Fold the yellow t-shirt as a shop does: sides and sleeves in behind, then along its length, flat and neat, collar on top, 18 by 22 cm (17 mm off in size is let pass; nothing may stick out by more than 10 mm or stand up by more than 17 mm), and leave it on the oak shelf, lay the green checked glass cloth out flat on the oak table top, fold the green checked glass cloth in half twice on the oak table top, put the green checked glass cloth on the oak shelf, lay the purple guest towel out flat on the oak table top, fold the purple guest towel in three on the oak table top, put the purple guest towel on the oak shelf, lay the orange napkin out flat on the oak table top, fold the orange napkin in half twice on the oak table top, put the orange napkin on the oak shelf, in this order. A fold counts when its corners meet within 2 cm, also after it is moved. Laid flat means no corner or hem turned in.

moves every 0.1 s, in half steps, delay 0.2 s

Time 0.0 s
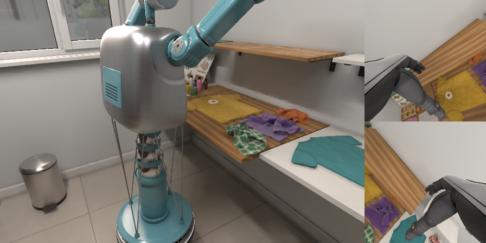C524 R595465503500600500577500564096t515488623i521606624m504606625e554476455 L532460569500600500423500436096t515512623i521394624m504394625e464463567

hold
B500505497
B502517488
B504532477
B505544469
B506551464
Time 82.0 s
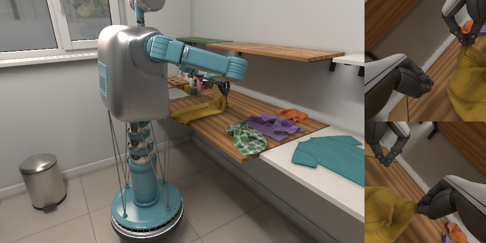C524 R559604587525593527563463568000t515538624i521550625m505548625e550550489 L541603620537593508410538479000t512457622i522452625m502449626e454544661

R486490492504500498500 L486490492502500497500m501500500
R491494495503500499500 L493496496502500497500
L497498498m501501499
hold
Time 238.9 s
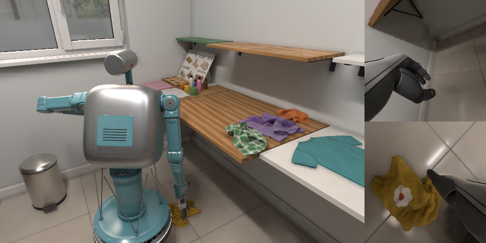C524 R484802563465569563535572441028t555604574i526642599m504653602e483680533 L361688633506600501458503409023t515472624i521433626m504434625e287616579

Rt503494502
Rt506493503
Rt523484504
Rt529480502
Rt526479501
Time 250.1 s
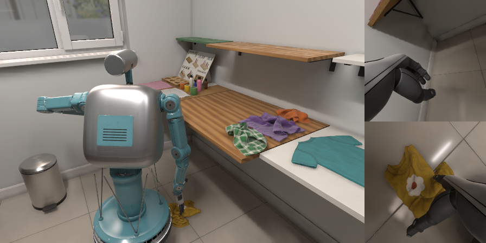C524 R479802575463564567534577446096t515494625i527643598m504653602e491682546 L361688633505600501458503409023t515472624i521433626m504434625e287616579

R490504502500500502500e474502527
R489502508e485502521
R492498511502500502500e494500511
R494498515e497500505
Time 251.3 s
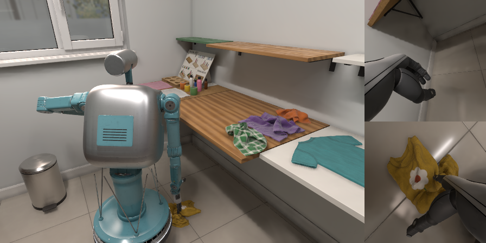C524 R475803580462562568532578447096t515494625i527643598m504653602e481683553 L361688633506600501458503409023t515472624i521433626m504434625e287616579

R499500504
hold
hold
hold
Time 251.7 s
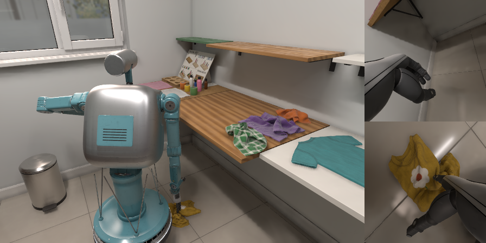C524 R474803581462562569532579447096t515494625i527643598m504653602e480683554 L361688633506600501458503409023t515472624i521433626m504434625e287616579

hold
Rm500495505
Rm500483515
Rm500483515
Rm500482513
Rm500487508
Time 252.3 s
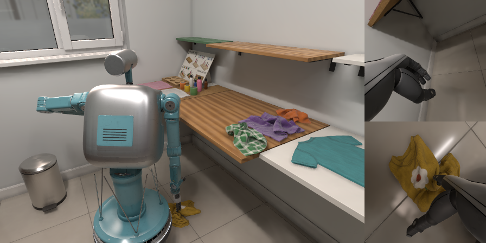C524 R474803581462562569532579447096t515494625i527643598m504643611e481683554 L361688633506600501458503409023t515472624i521433626m504434625e287616579

Rm500490505
Rm500492503
Rm500494502
Rm500494501
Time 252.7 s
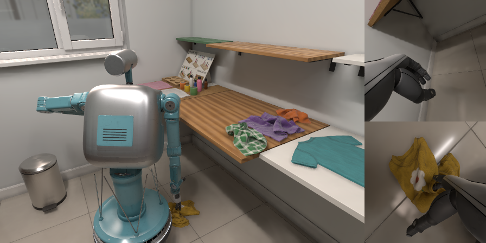C524 R474803581462562569532579447096t515494625i527643598m504628621e481683554 L361688633505600501458503409023t515472624i521433626m504434625e287616579

hold
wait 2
Rm500515493
Rm500519490
Rm500518489
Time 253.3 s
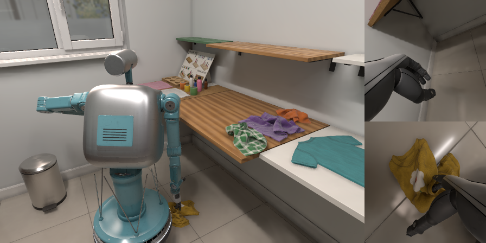C524 R474803581462562569532579447096t515494625i527643598m504621623e481683554 L361688633506600501458503409023t515472624i521433626m504434625e287616579

Rm500514490
Rm500510493
Rm500507494
Rm500506495
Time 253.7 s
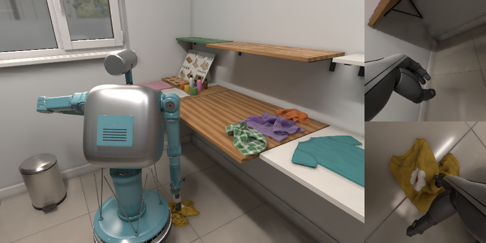C524 R474803581462562569532579447096t515494625i527643598m504642611e481683554 L361688633506600501458503409023t515472624i521433626m504434625e287616579

Rm500505495
hold
hold
hold
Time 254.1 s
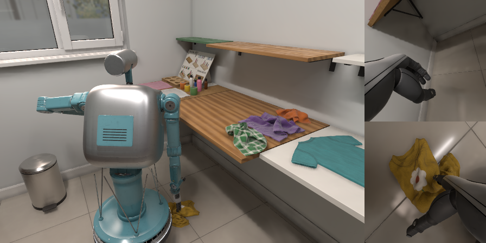C524 R474803581462562569532579447096t515494625i527643598m504652603e481683554 L361688633506600501458503409023t515472624i521433626m504434625e287616579

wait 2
B503502500
B512509500
B521515500
B522515500
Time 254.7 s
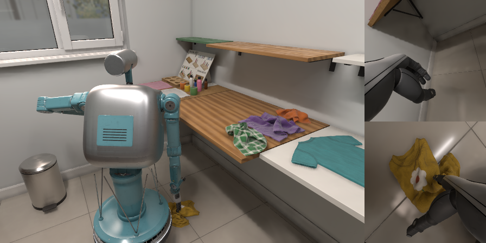C524 R474803581462562569532579447096t515494625i527643598m504653602e480683554 L361687633505600501458503409023t515472624i521433626m504434625e286616579

B513509500
hold
hold
hold
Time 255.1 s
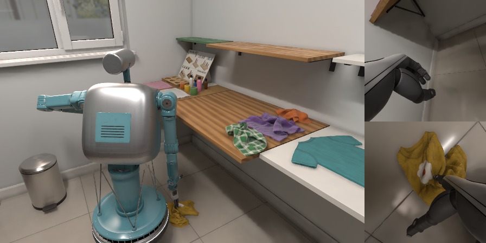C524 R469803590462562569532579447096t515494625i527643598m504653601e475683563 L356688642506600501458503409023t515472624i521433626m504434625e281616588

hold
hold
R500500500
hold
hold
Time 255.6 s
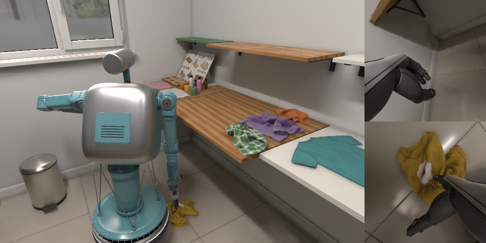C524 R469803589462562569532579447096t515494625i527643598m504653601e476683562 L356688641505600501458503409023t515472624i521433626m504434625e282616587

hold
R500500500498500498500
R502502498496500499500e502500498
R502504498493500497500e503500495
R501506496493500497500e504502501
R502504500493500497500e504500510
R503504495495500497500e504500510
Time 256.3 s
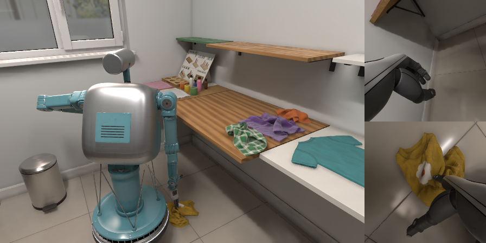C524 R469804588463564567533576445096t515494625i527643598m504653602e476683562 L356688641506600501458503409023t515472624i521433626m504434625e282616587

R504502497497500496500e503500506
R502500498498502498500e503500504
Re500498502
hold
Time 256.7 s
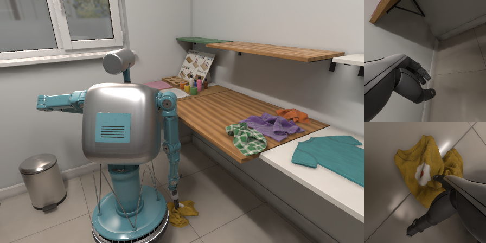C524 R470804588464567565535574442096t515494625i527643598m504653602e477683563 L356688641506600501458503409023t515472624i521433626m504434625e282616587

hold
Ri500500499m500498503
Ri497486513m500484515
Ri497486513m500483515
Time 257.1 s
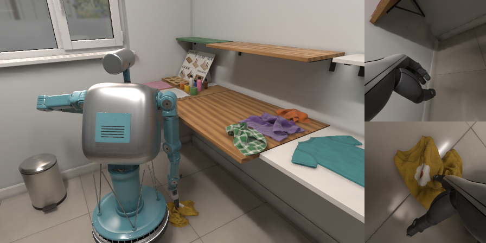C524 R470804588465568565535573442096t515494625i527643598m504653602e477683564 L356688642505600501458503409023t515472624i521433626m504434625e282616587

Ri498488510
Rm500492505
Rm500494503
Rm500494502
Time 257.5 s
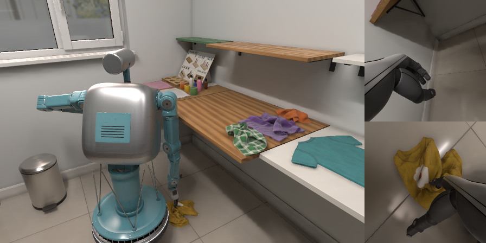C524 R470804588465568564535573442096t515494625i524626614m504638616e477683564 L356688641506600501458503409023t515472624i521433626m504434625e282616587

hold
hold
hold
hold
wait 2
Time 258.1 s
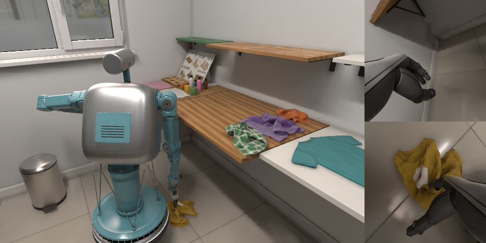C524 R470804588465568564535573442096t515494625i523623616m504631619e477683564 L356688641505600501458503409023t515472624i521433626m504434625e282616587

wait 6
R500502498498500498500
R501502496495500497500
R503502495495500497500
R505502495493500497500
R503502495493500497500
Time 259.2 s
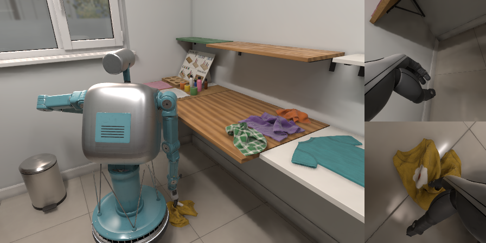C524 R470805587466570563536572440096t515494625i523623616m504631619e475682565 L356688642505600501458503409023t515472624i521433626m504434625e282616587

R502500498495500497500
R502500498
hold
R502500500
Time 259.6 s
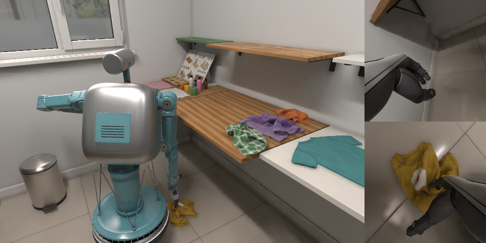C524 R471805586467573560537569438096t515494625i523623616m504630619e471682568 L356688641505600501458503409023t515472624i521433626m504434625e282616587

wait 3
Ri499494503m500491504
Ri498485508m500482507
Ri498485507m500483506
Rm500487503
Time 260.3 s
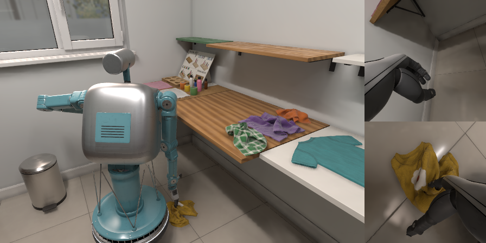C524 R471805586467573560537569438096t515494625i523618619m504626621e471682569 L356688641506600501458503409023t515472624i521433626m504434625e282616587

Rm500491501
hold
hold
hold
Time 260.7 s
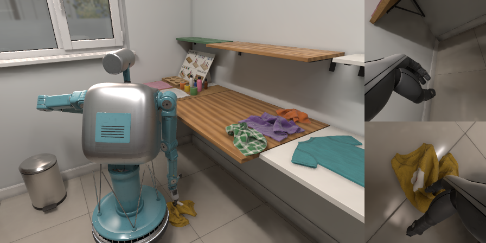C524 R471805586467573560537569438096t515494625i521602625m504609625e471682569 L356688641506600501458503409023t515472624i521433626m504434625e282616587

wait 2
Rt500513500m500486501
Rt499516500m500483501
Rt500516499m500484500
Rt500509499m500490499
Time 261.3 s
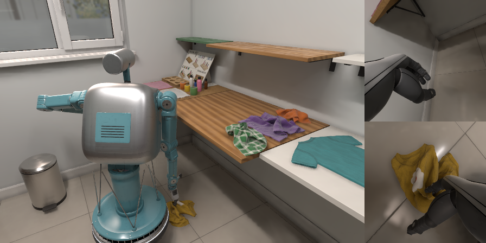C524 R471805586467573560537569438086t515501625i521602625m504602626e471682569 L356688641505600501458503409023t515472624i521433626m504434625e282616587

hold
hold
hold
hold
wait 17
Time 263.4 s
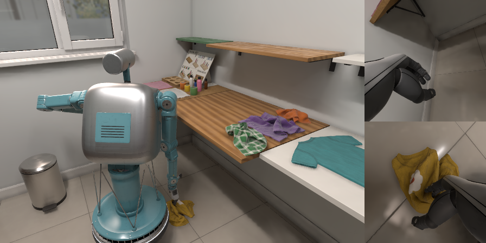C524 R471805586467573560537569438068t515513624i521602625m503590625e471682569 L356688641505600501458503409023t515472624i521433626m504434625e282616587

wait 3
Ri500504499
hold
Ri500502499
Ri500498500
Ri500496501
Ri500494501
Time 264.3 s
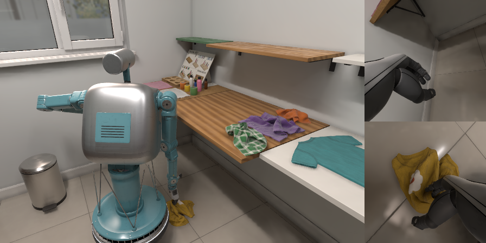C524 R471805586467573560537569438069t515513624i522605624m504590625e471682569 L356688641506600501458503409023t515472624i521433626m504434625e282616587

Ri500494501
Ri499495500
Ri499495500
Ri499494500
hold
Ri500496500
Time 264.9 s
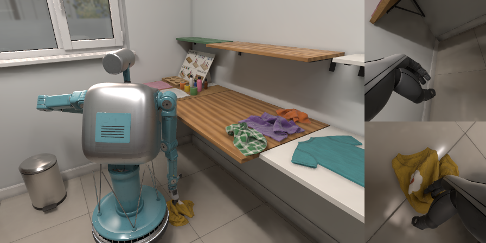C524 R471805586467573560537569438063t515513624i521595625m504588625e471682569 L356688641506600501458503409023t515472624i521433626m504434625e282616587

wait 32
Rt500512500m501487500
Rt500518500m500486500
Rm500486500
Rm500491500
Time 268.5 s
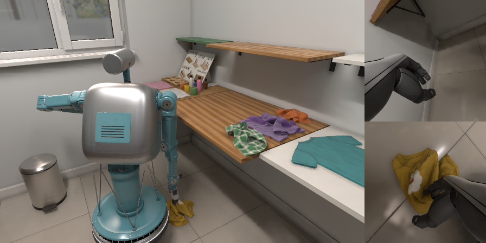C524 R471805586467573560537569438053t515519624i522590625m504583626e471682569 L356688641506600501458503409023t515472624i521433626m504434625e282616587

hold
hold
hold
hold
hold
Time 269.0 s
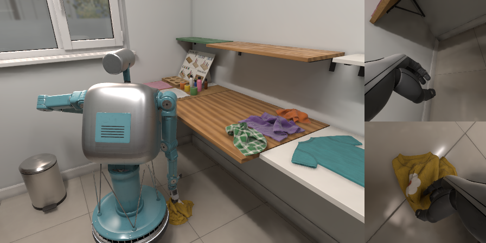C524 R471805586467573560537569438035t515531624i522590625m504572626e471682569 L356688641506600501458503409023t515472624i521433626m504434625e282616587

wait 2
Rt501516497i500485500m500489500
Ri500483500m501482493
Ri500484500m501482492
Rt501505499i499488500m501483491
Rm501484490
Rm501485489
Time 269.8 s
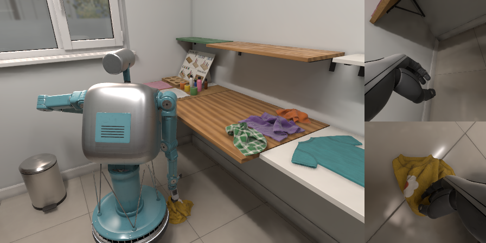C524 R471805586467573560537569438006t516545622i522574626m504557621e471682569 L356688641506600501458503409023t515472624i521433626m504434625e282616587

Rm501487490
Rm502490490
Rm501491491
hold
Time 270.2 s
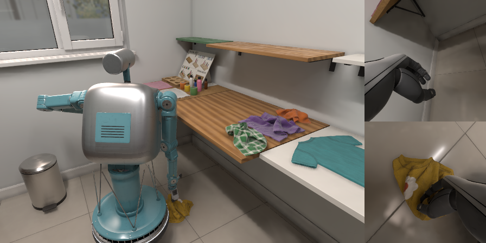C524 R471805586467573560537569438000t519543623i521567626m504546615e471682569 L356688641506600501458503409023t515472624i521433626m504434625e282616587

hold
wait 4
Rt498513494i500493500m500492490
Rt501523487i500482494m500490489
Ri500481494m500490489
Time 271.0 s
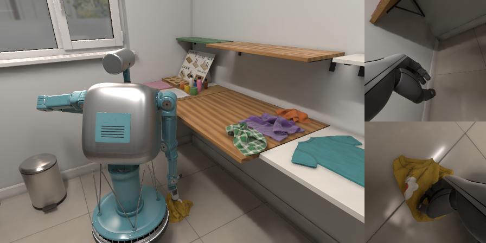C524 R471805586467573560537569438000t520543623i521567626m505544611e471682569 L356688641506600501458503409023t515472624i521433626m504434625e282616587

Ri499482492m500491489
Ri499482492m501493490
Rm501494491
Rm500495491
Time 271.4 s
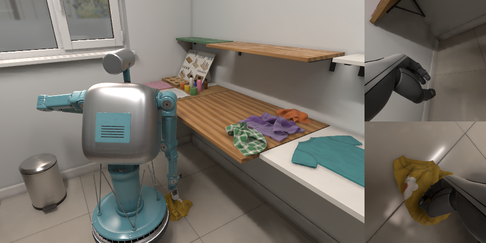C524 R471805586467573560537569438000t523552618i521559624m505539604e471682569 L356688641505600501458503409023t515472624i521433626m504434625e282616587

Rm500495491
Rm500495491
hold
hold
hold
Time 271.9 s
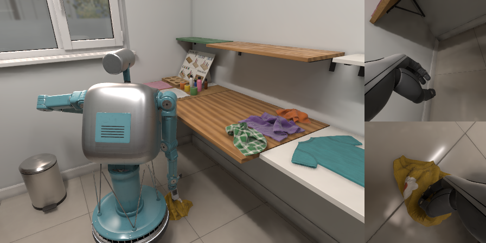C524 R471805586467573560537569438000t524552618i523559624m505538600e471682569 L356688641505600501458503409023t515472624i521433626m504434625e282616587

B498503500
B492511500
B484522500
B476533500
B471542500
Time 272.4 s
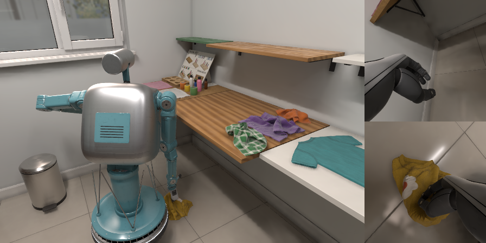C524 R469805585467573560537569437000t524552618i523559624m505538599e469682567 L354688640505600501458503409023t515472624i521433626m504434625e280616586

B468547500
B467548499
B467546499
B471541500
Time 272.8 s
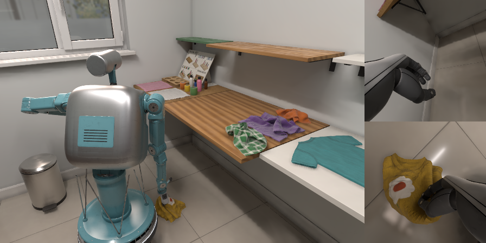C524 R451805575467573560537569438000t524552618i523559624m505538599e451682557 L336688630505600501458503409023t515472624i521433626m504434625e261616576

B477533500
R500502500498500500500 B484523500
B492511500
hold
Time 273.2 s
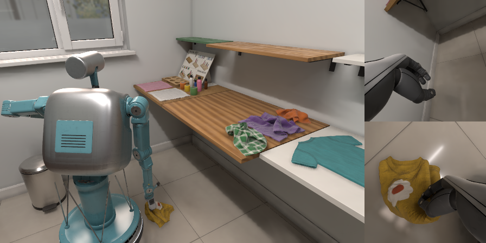C524 R431805564468573561537569438000t524552618i523559624m505538599e431682546 L316688619506600501458503409023t515472624i521433626m504434625e242616565

hold
hold
hold
hold
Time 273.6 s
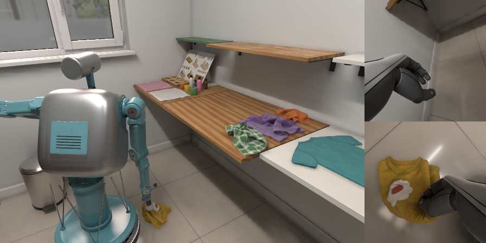C524 R428805562467573560537568437000t524552618i523559624m505538599e428682545 L314688617505600501458503409023t515472624i521433626m504434625e239616563

R500500502501500506500
R500500502500500512500
R502500500500498514500
R502498498500498514500e537502482
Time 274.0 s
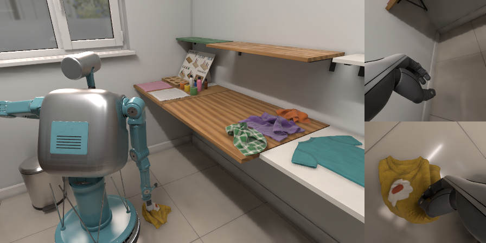C524 R428805562466572560535569437000t524552618i523559624m505538599e429682544 L314688617506600501458503409023t515472624i521433626m504434625e239616563

R502496498498498514500
R502494498498498514500
R502492500500496514500
R502492500500496514500
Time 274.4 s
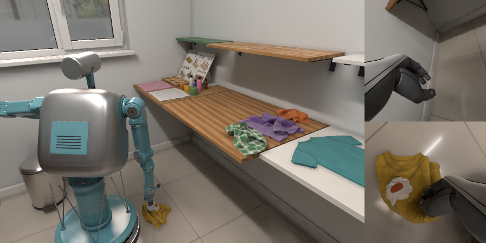C524 R428805562457568559528572437000t524552618i523559624m505538599e435682541 L314688617506600501458503409023t515472624i521433626m504434625e239616563

R502490500500496514500
R502490500500496514500
R496490501500498512500
R488492500498500511500
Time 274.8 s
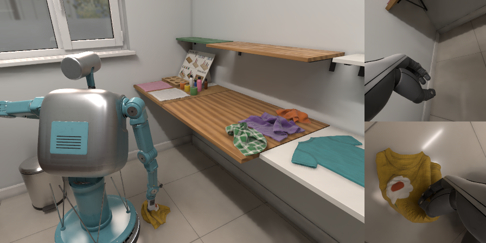C524 R428803562449563558523575438000t524552618i523559624m505538599e442682539 L313688617506600501458503409023t515472624i521433626m504434625e239616563

R486492500497498509500
R490492500497498509500
R494492499497498507500
R496492501495498505500
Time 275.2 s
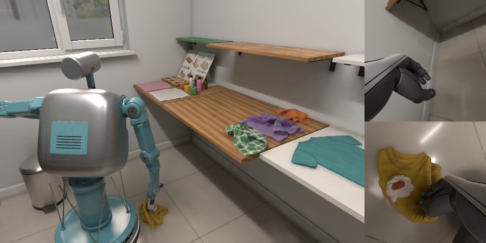C524 R426801562444560557518576437000t524552618i523559624m505538599e445682538 L313688617506600501458503409023t515472624i521433626m504434625e239616563

R498492502
R502494502496498503500
R506494501496498503500
R511494502496498501500
